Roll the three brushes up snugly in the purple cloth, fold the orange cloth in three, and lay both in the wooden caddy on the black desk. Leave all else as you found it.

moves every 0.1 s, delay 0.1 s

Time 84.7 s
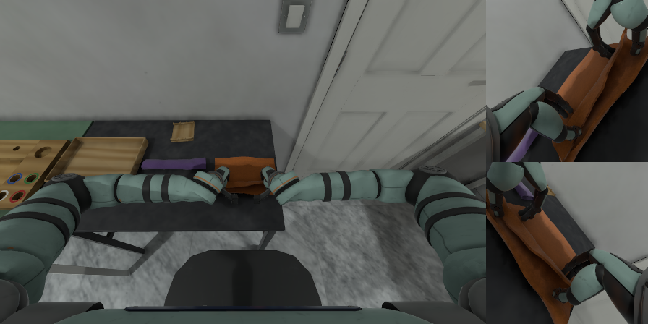C555 R521644325499600505483495598026t513520605i518559605m503559605e597583289 L483644325501600505482505402026t513480605i518441605m503441605e405588289 E500550

R500485521 L500485522e503487510
R500489530 L500489530e505487511
R500495535 L500494534e507489511
R500498536 L500498536e509491510
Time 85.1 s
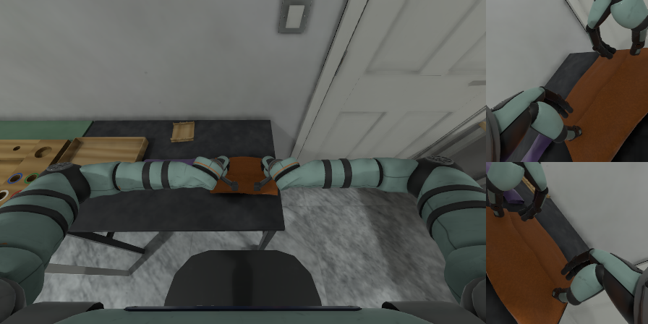C555 R521639334499600505483495598026t513520605i518559605m503559605e596578293 L483639334501600505482505402026t513480605i518441605m503441605e406583293 E500550

R500498535 L500499536e511492510
R500497530 L500498530
R500498521 L499497521
R500498511 L499497511
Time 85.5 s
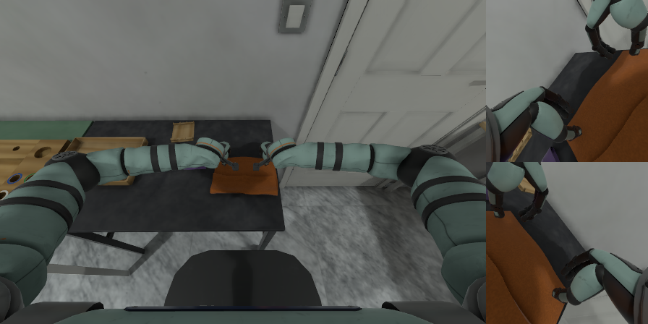C556 R521639349499600505483495598026t513520605i518559605m503559605e592575297 L483639349501600504482505402026t513480605i518441605m503441605e411579297 E500550

R500498503 L500498503
R500498500
hold
hold
